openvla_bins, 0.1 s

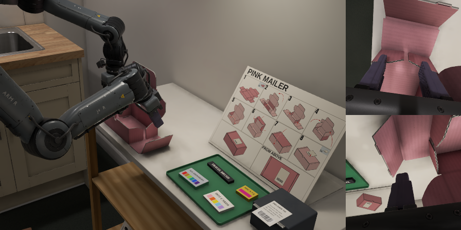R -49 25 1315, 35 68 64, -56 -39 73, 0. L -218 -49 1513, -4 89 45, 81 -23 53, 59. Base. Camera 726, 3 -89 -46

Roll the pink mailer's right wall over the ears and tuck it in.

136 136 120 125 126 132 1 128 128 128 128 128 128 163 128 128 128
